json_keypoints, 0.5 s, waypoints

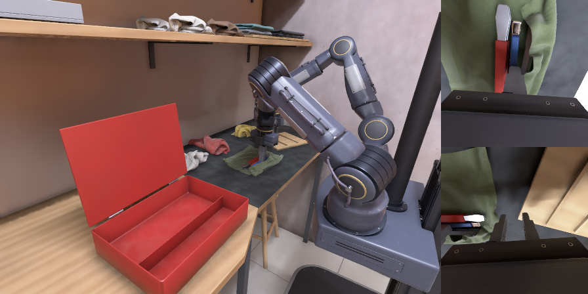R 465 -239 56, -9 1 -100, -6 -100 0, 28. L 442 -69 25, 1 0 -100, -99 11 -1, 0. Base. Camera 57 845 471, 51 -77 -38, -83 -56 2
{"right": {"points": [475.8, -240.1, 175.2, 466.3, -215.5, 55.7, 463.4, -263.4, 55.7]}, "left": {"points": [441.4, -69.1, 144.9, 432.5, -68.1, 24.8, 452.4, -70.4, 25.0]}, "base": [0.0, 0.0, 0.000]}

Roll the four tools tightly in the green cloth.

{"right": {"points": [475.7, -240.9, 174.7, 466.1, -216.3, 55.2, 463.3, -264.2, 55.2]}, "left": {"points": [433.5, -68.2, 142.9, 424.3, -67.0, 22.9, 444.1, -69.2, 23.0]}, "base": [0.2, -0.7, 0.000]}
